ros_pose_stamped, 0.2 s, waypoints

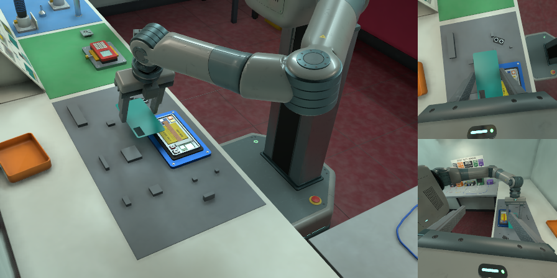R 468 -100 341, -21 91 -37, 96 11 -27, 128. L 588 130 61, 0 -39 -92, -100 2 -1, 73. Base. Camera 934 1023 754, -41 -66 -63, -86 50 4
right_pose: {position: {x: 0.4682, y: -0.1002, z: 0.3414}, orientation: {x: -0.604, y: -0.564, z: -0.282, w: 0.487}}
right_gripper: {position: 0.1280}
left_pose: {position: {x: 0.5876, y: 0.1302, z: 0.0605}, orientation: {x: 0.686, y: -0.700, z: 0.142, w: 0.140}}
left_gripper: {position: 0.0732}
base: {forward: 0.0000, left: 0.0000, turn_left: 0.000}

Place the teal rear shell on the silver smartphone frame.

right_pose: {position: {x: 0.4681, y: -0.1000, z: 0.3414}, orientation: {x: -0.604, y: -0.565, z: -0.282, w: 0.487}}
left_pose: {position: {x: 0.5424, y: 0.1792, z: 0.0527}, orientation: {x: 0.690, y: -0.697, z: 0.138, w: 0.140}}
left_gripper: {position: 0.0706}
